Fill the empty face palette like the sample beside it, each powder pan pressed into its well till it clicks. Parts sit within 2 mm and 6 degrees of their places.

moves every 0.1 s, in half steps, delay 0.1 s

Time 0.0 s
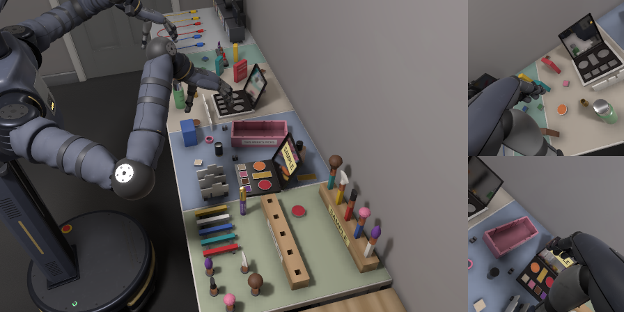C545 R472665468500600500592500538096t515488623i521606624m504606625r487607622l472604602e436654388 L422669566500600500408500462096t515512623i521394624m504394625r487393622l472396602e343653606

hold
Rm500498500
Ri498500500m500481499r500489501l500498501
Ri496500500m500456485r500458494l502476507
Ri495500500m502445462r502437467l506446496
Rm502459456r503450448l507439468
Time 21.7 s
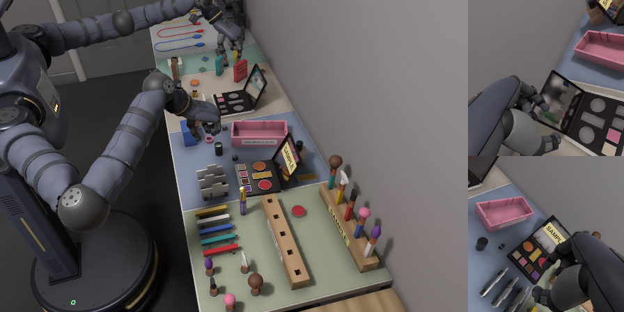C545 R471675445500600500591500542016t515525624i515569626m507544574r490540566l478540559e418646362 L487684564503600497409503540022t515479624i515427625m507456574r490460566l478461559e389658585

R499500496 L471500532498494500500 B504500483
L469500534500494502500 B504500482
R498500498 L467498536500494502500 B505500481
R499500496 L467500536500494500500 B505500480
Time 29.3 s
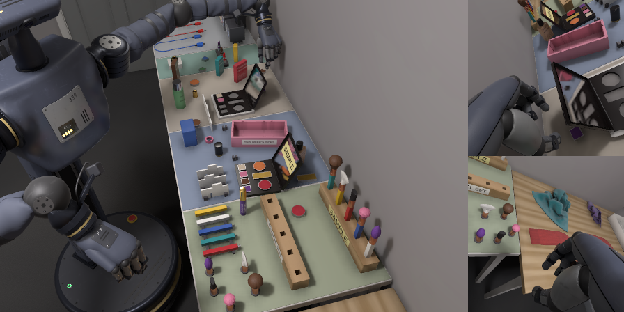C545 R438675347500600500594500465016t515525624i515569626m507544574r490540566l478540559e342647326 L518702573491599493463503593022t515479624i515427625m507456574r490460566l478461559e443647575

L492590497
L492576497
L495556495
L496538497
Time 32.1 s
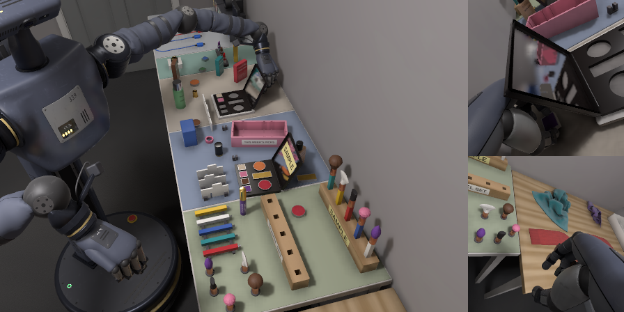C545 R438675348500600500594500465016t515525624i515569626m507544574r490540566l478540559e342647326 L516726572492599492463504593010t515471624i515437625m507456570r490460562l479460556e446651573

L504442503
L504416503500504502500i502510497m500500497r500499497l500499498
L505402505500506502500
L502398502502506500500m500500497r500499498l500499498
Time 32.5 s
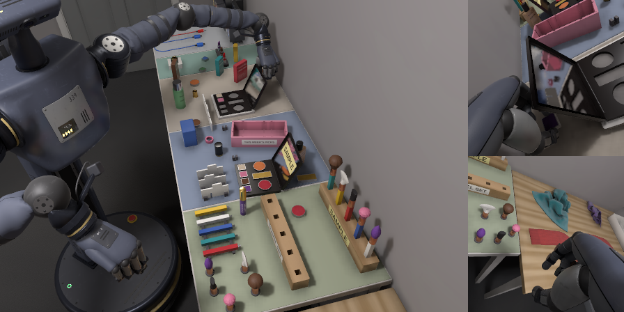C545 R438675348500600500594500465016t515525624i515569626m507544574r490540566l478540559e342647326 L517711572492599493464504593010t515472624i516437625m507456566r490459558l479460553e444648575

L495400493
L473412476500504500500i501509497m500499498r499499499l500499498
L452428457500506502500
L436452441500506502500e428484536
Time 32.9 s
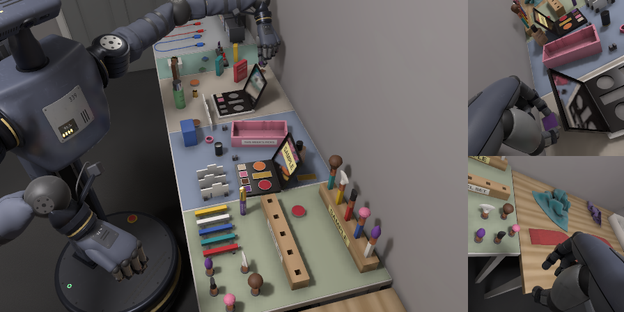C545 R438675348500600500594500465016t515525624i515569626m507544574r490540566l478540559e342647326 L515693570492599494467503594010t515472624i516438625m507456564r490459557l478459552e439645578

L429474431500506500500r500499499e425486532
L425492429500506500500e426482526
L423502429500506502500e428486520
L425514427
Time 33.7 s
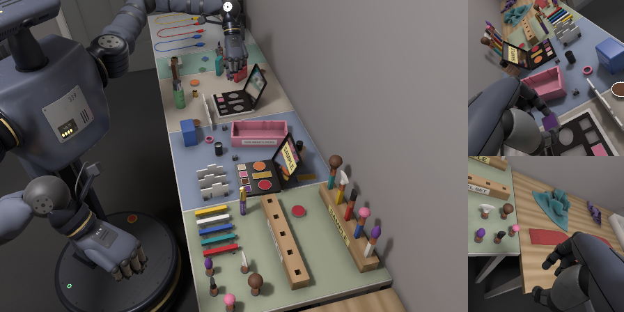C545 R438675347500600500594500465016t515525624i515569626m507544574r490540566l478540559e342647326 L482694541490599497476501597011t515472624i516437625m507455563r490457556l478458551e409638587

L480594483500506500500
L491586493500504500500
L496572497500502500500
L500554500500502500500
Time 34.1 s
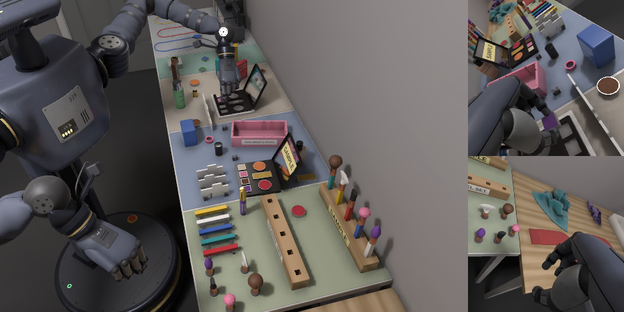C545 R438675348500600500594500465016t515525624i515569626m507544574r490540566l478540559e342647326 L479713537490599497479501598011t515472624i516437625m507455563r490457556l478458551e413640587

L500538500
L500520500t502490498r500499500
hold
hold
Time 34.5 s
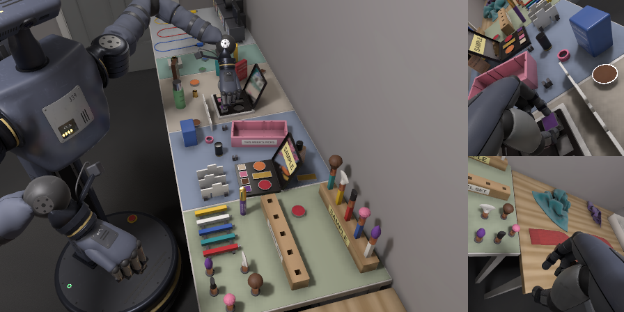C545 R438675348500600500594500465016t515525624i515569626m507544574r490540566l478540559e342647326 L479721537490599497480501598011t516472624i516437625m507455563r490457556l478458551e415641587

hold
L500502500500500498500
L500504500500502498500
L500504500500502498500
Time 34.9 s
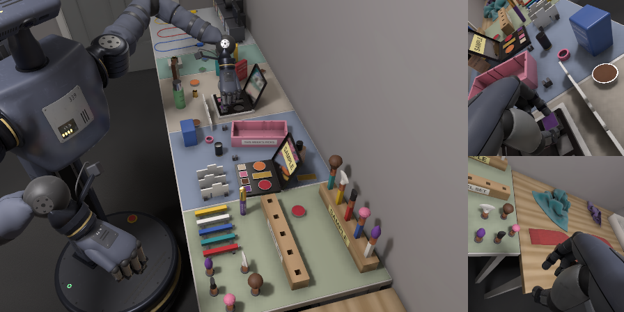C545 R438675347500600500594500465016t515525624i515569626m507544574r490540566l478540559e342647326 L479721537490599497480501598011t516472624i516437625m507455563r490457556l478458551e415641587

hold
L500502500
hold
hold
hold
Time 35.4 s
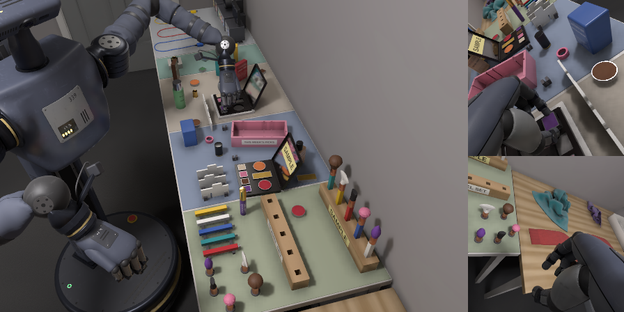C545 R438675348500600500594500465016t515525624i515569626m507544574r490540566l478540559e342647326 L479722537491600497481501598011t516472624i516437625m507455563r490457556l478458551e415641587

Lt500495499i500504499
L500502500500502500500t500499500i500501500
Lt500502500i500499500
Lt500503500i500498500
Lt500503500i500497500
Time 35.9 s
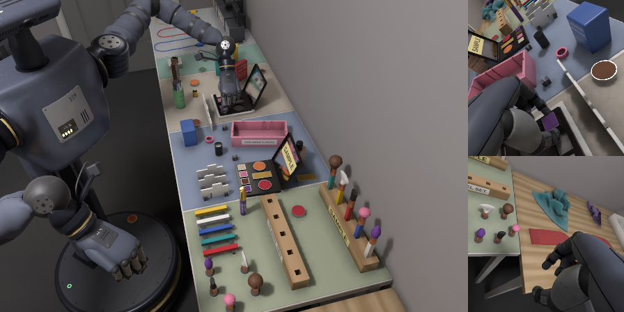C545 R438675348500600500594500465016t515525624i515569626m507544574r490540566l478540559e342647326 L479722537491600497482501598014t516474625i515436625m507455563r490457556l478458551e415641587

L498500500
Li500497500m500501504r500502503l500501503
L500496500t500502500i500496500m500500506r500501503
L500474500500496500500t500503500i500495500m499500506r500502506l501502506
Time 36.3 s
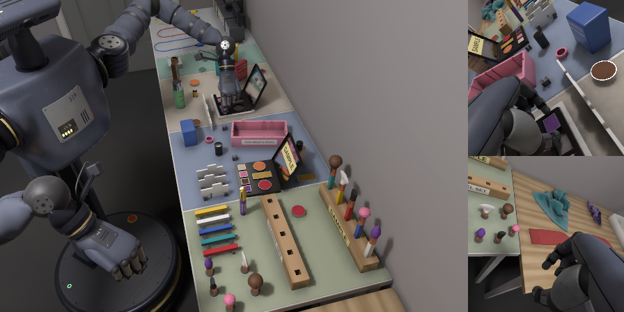C545 R438675348500600500594500465016t515525624i515569626m507544574r490540566l478540559e342647326 L479722537491600497482501598017t516476625i515432625m507456567r490458558l478459553e415641587

L500448502500490500500m499500506l501501503
L500434502500478502500m500501504
L501432504500468502500m500501504r500500502l500500502
L503436510498464502500m500500502r500500502
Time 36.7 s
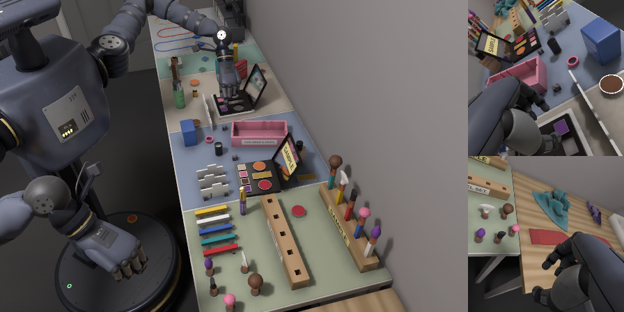C545 R438675347500600500594500465016t515525624i515569626m507544574r490540566l478540559e342647326 L479709538491599496467501594021t516478625i515428626m506456573r490459563l479460556e407637587

L506438517497464504500r500500502
L511440526497464504500m500500501r500500502l500500502
L515446534498462502500
L518456543498462502500r500501501
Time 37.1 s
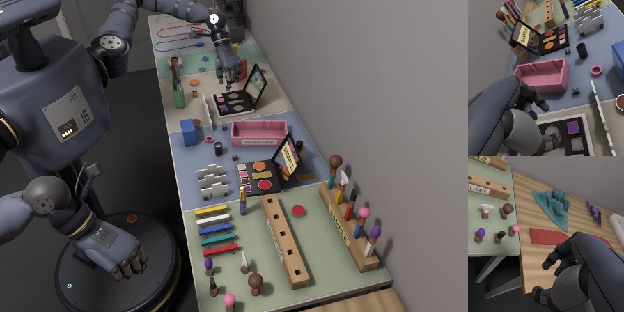C545 R438675347500600500594500465016t515525624i515569626m507544574r490540566l478540559e342647326 L481696543491599492442501581021t516478625i515428626m506456574r490459565l478460559e399633587

L519464549498464502500
L523474556498464502500
L524482560498464502500
L526490562498464502500
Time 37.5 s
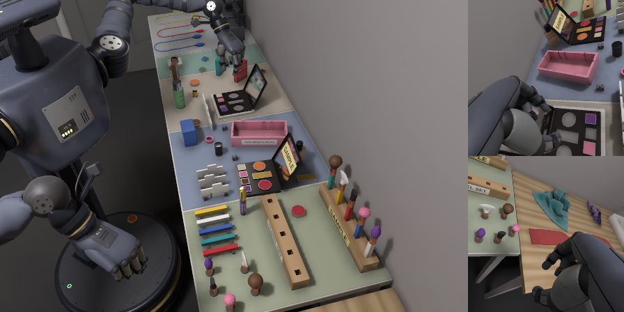C545 R438675348500600500594500465016t515525624i515569626m507544574r490540566l478540559e342647326 L485690553492599488424502565021t516478625i515428626m506457574r490460566l478460559e396630587

L526496562498462500500
L524500562498462500500
L524500562498464502500
L524500562498464502500
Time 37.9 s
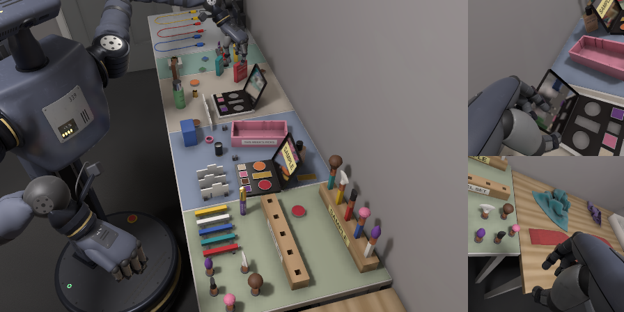C545 R438675348500600500594500465016t515525624i515569626m507544574r490540566l478540559e342647326 L492689568495598483407502537021t516478625i515428626m506457574r490460566l478460559e395628586

L526500560498464500500
L526500560498464500500
L524500562498464500500
L524500562498462500500
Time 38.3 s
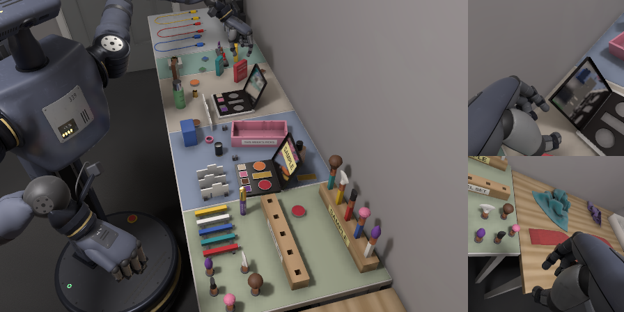C545 R438675348500600500594500465016t515525624i515569626m507544574r490540566l478540559e342647326 L497689580499598481401502514021t516478625i515428626m506457574r490460566l478460559e396626586

L524500560500462500500
L526504560500464498500
L526508560498464498500
L526514558498462500500
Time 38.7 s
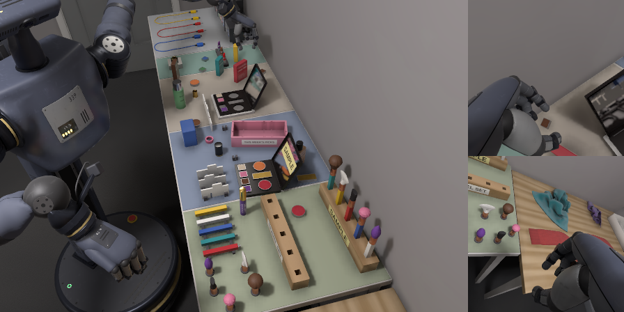C545 R438675347500600500594500465016t515525624i515569626m507544574r490540566l478540559e342647326 L503690595506598480402503482021t516478625i515428626m506457574r490460566l478460559e401623585

L527522554498462500500
L528532546498464498500
L529542538498464498500
L526550530498464498500
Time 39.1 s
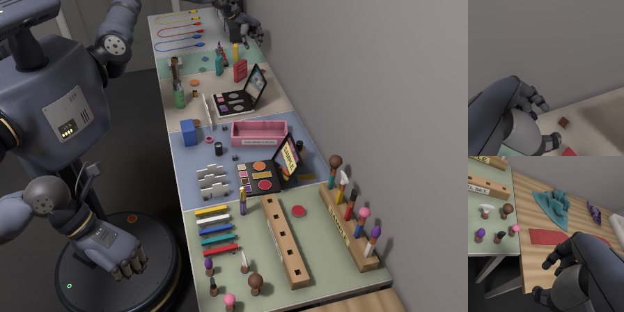C545 R438675348500600500594500465016t515525624i515569626m507544574r490540566l478540559e342647326 L510697606512597480410502455021t516478625i515428626m506457574r490460566l478460559e410622584

L524554519500464498500
L517550508500468498500
L512544502500474498500
L510538499500476498500
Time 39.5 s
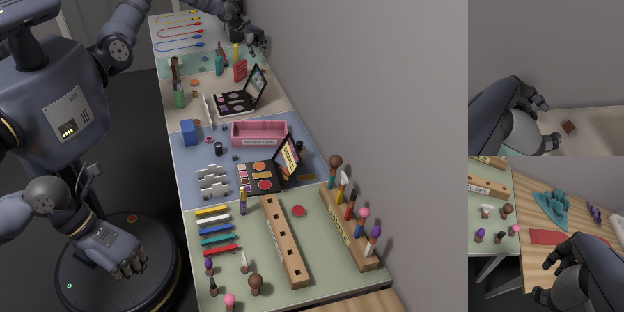C545 R438675348500600500594500465016t515525624i515569626m507544574r490540566l478540559e342647326 L514707609518597483423503436021t516478625i515428626m506457574r490460566l478460559e424617579

L508536497498478498500
L506534497498482498500
L506534497500484500500
L507534495500484500500
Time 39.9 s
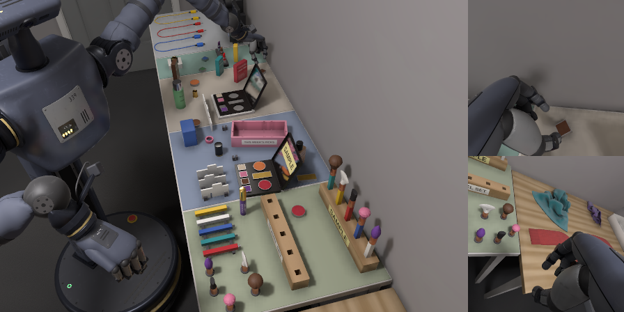C545 R438675348500600500594500465016t515525624i515569626m507544574r490540566l478540559e342647326 L516714608521597485432504426021t516478625i515428626m506457574r490460566l478460559e436614571

L505536495500490500500
L505534497
L502520500
hold
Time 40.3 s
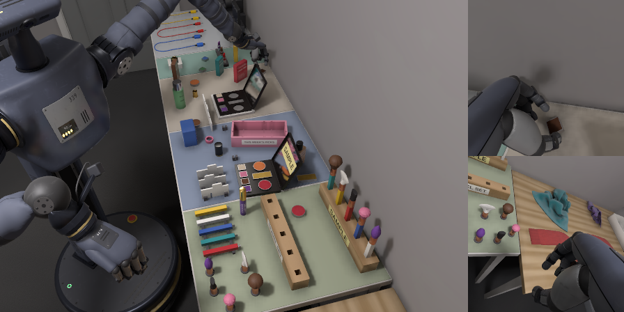C545 R438675348500600500594500465016t515525624i515569626m507544574r490540566l478540559e342647326 L517722607522597486437503422021t516478625i515428626m506457574r490460566l478460559e449617563

hold
hold
L500514498t500495500i500505500
L502528498
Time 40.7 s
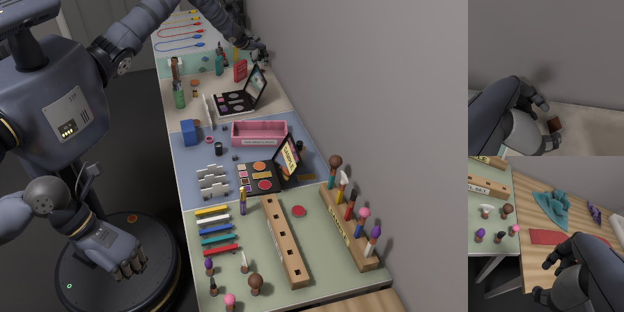C545 R438675347500600500594500465016t515525624i515569626m507544574r490540566l478540559e342647326 L517722607522597486437504423021t516478625i515428626m506457574r490460566l478460559e449617563

L500522500t499495500i499505500
L500508500t500495500i500506500
Lt499495500i500506500
Lt500495500i501506500
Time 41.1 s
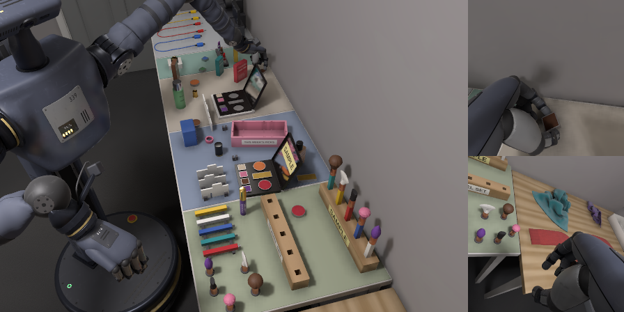C545 R438675347500600500594500465016t515525624i515569626m507544574r490540566l478540559e342647326 L517726607522597486437504423011t515472625i515435626m506457574r490460566l478460559e451620563

Lt500498499i500504499
Lt501494498i501507498m500500498r500499499l501500499
Lt501489496i501511496m500500497r500500497l501500497
Lt501489497m500500497
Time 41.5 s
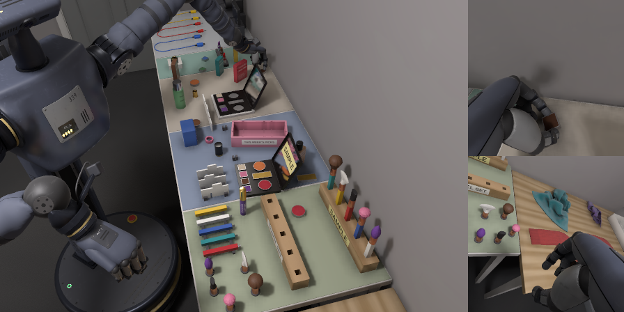C545 R438675348500600500594500465016t515525624i515569626m507544574r490540566l478540559e342647326 L517726607522597486437504423010t515472624i515437626m506456573r490460565l479460558e451620563

Lt501488497m500500497r500500497
Lt501489497m500500497r500500497l501500498
L500494500m500500497l501499498
L498468502500502500500m500500497r500500497l500499498
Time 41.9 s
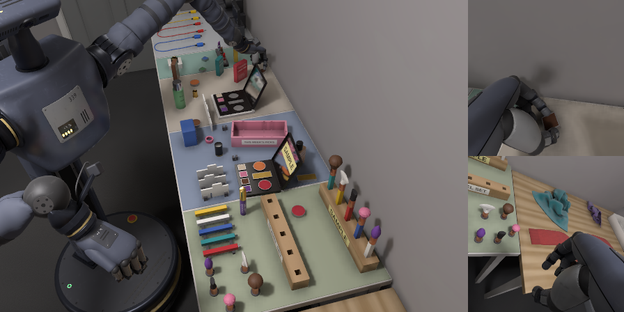C545 R438675348500600500594500465016t515525624i515569626m507544574r490540566l478540559e342647326 L517726607522597486437503423010t515471624i515437625m506456570r490460561l479460556e451620563

L493442505500504500500
L489436507500506500500m500500497r500499497l500500498
L487444508500508500500
L487448508500508500500m500500497l500499498
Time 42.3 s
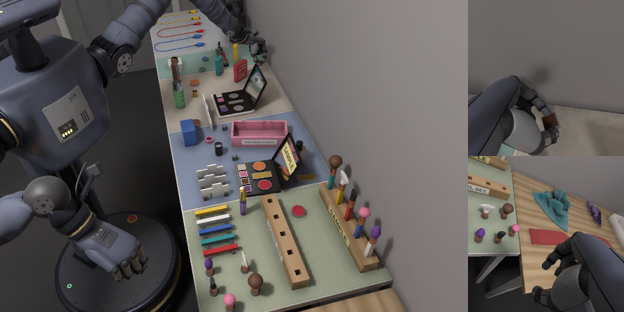C545 R438675347500600500594500465016t515525624i515569626m507544574r490540566l478540559e342647326 L515713608522596485434504425009t515471624i515437625m507456566r490459558l479459553e439612569

L487446506500510502500
L480430497500512502500t501490498m500499498r499499499
L470414486498516500500
L457420462498516500500
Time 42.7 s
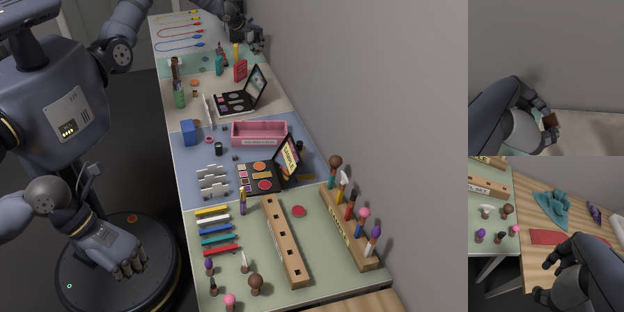C545 R438675348500600500594500465016t515525624i515569626m507544574r490540566l478540559e342647326 L512700608520597484428503430010t515471624i515437625m507455563r490459557l478458552e425611575

L449442434498516500500t501489497r500499499l500500499
L449466416500518500500
L452482407500518500500
L453494403498516500500
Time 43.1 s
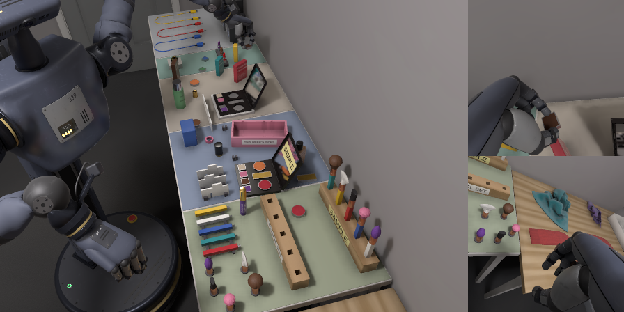C545 R438675347500600500594500465016t515525624i515569626m507544574r490540566l478540559e342647326 L501689594518597481420503440010t515471624i515437625m507455563r490458556l478458551e409600573

L453498403498516502500
L453500403498518502500
L456502407498518500500e510452443
L467504431498512500500e493478475
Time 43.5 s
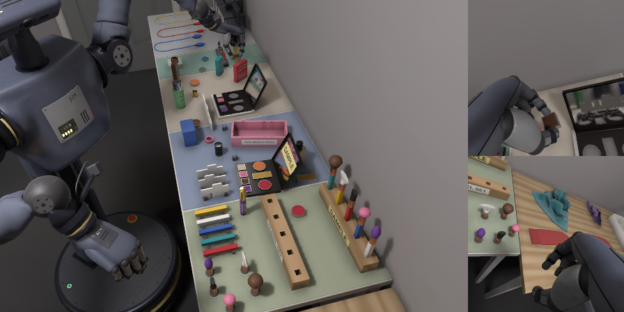C545 R438675347500600500594500465016t515525624i515569626m507544574r490540566l478540559e342647326 L489689570515597479412503452010t515471624i515437625m507455563r490458556l478458551e411583556

L480506455498508500500e475502509
L486506470498506500500e469512522
L486508472498506502500e475512519
L487508474500506502500e484508512
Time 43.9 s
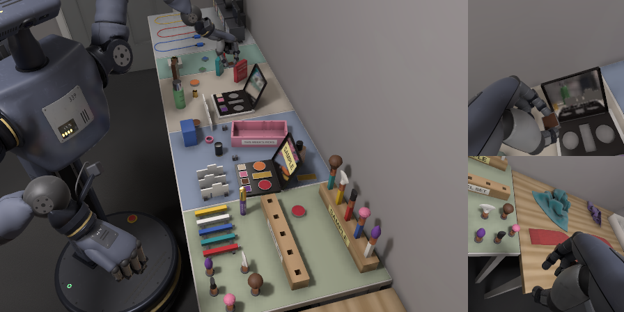C545 R438674348500600500594500465016t515525624i515569626m507544574r490540566l478540559e342647326 L485690562514596477410502456010t515471624i515437625m507455563r490458556l478458551e406583558

L494504483
L499500494500502500500
hold
hold
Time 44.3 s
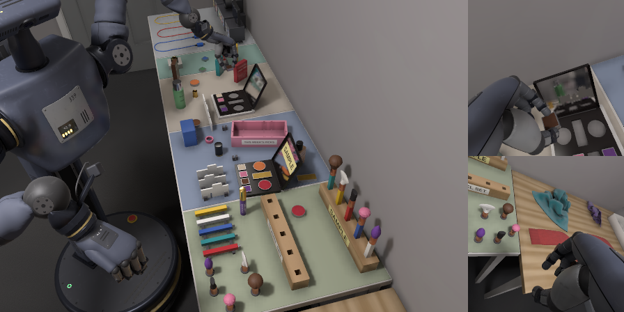C545 R438675347500600500594500465016t515525624i515569626m507544574r490540566l478540559e342647326 L484690560513596477409502458010t515471624i515437625m507455563r490458556l478458551e405584559

hold
L492520487500502500500
L484540471500506500500e525512510
L479558463500510500500e545516508
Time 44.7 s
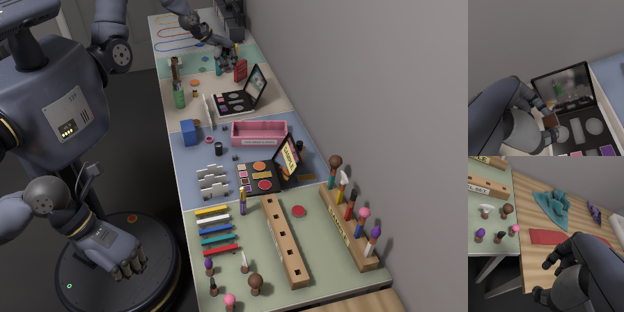C545 R438675347500600500594500465016t515525624i515569626m507544574r490540566l478540559e342647326 L483693558513596477409502459010t515471624i515437625m507455563r490458556l478458551e405585560

L478568457500512500500e564520507
L478572457500514500500e571530510
L481570463500512500500e564540517
L485564474500510500500e551548525
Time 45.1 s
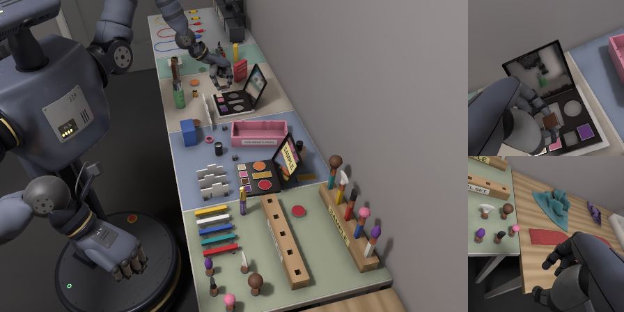C545 R438675347500600500594500465016t515525624i515569626m507544574r490540566l478540559e342647326 L478710548510596475405502469010t515471624i515437625m507455563r490458556l478458551e421592563

L492556487500508500500e539548526
L497544495500506500500e526540520
L500532498500506500500e516530514
L500516498e509516507
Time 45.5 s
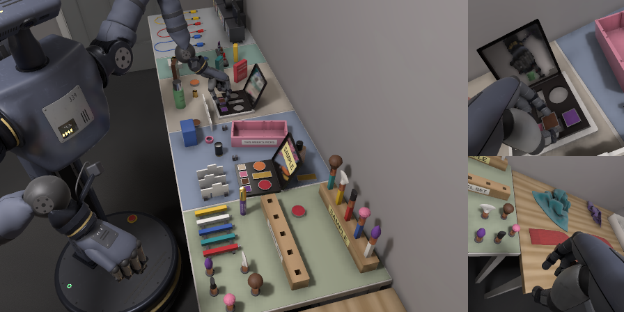C545 R438675348500600500594500465016t515525624i515569626m507544574r490540566l478540559e342647326 L477720546509596475403502474010t515471624i515437625m507455563r490458556l478458551e428600567

Le504504503
hold
hold
L500502500
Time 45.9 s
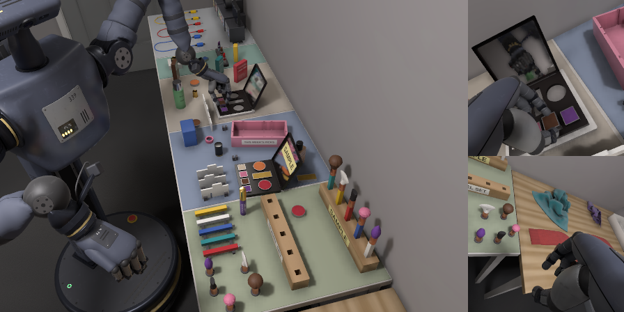C545 R438675347500600500594500465016t515525624i515569626m507544574r490540566l478540559e342647326 L476721546509596475403502474010t515471624i515437625m507455563r490458556l478458551e428601568

L500504500498502498500
hold
L500502502
hold
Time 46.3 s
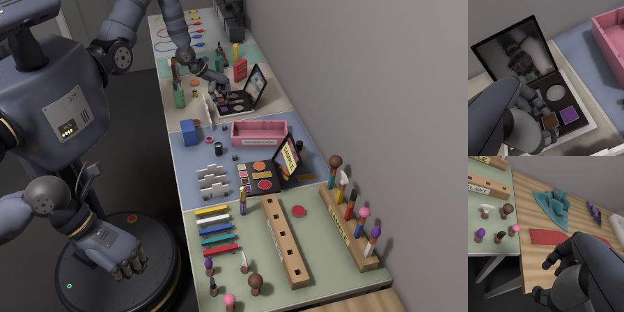C545 R438675348500600500594500465016t515525624i515569626m507544574r490540566l478540559e342647326 L476721546509596474403503475010t515471624i515437625m507455563r490458556l478458551e428602569

hold
hold
L500502498t501495499i501505499
L500504498t499500500i500501500
Lt500502500i500499500
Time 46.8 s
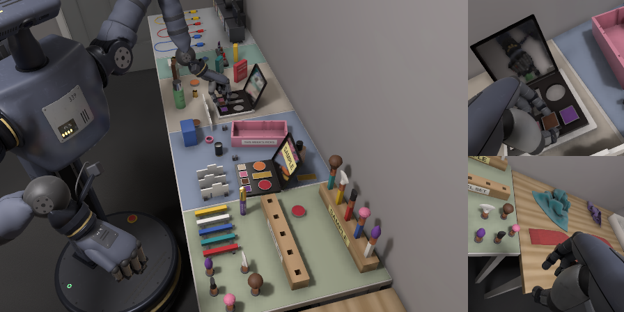C545 R438675348500600500594500465016t515525624i515569626m507544574r490540566l478540559e342647326 L477722546509596474403503475011t515471624i515436626m507455563r490458556l478458551e428603569

Lt500503500i500497500
Lt500503500i500497500
Lt500503500
hold
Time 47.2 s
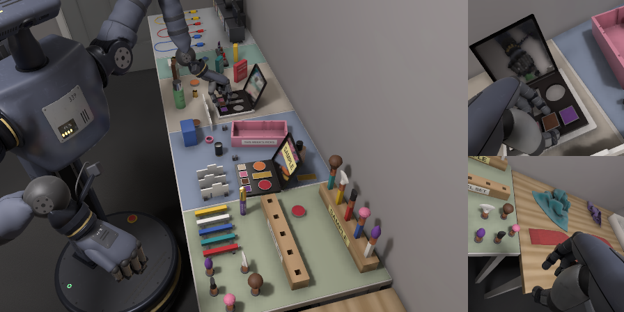C545 R438675347500600500594500465016t515525624i515569626m507544574r490540566l478540559e342647326 L477722546509596474403503475015t515474624i515433626m507455563r490458556l478458551e428603569

Li500499500m500500501
Lm500501505r500502503l500501501
L498502500m500500506r500502506l501502505
Lm500501504r500501505l501501504
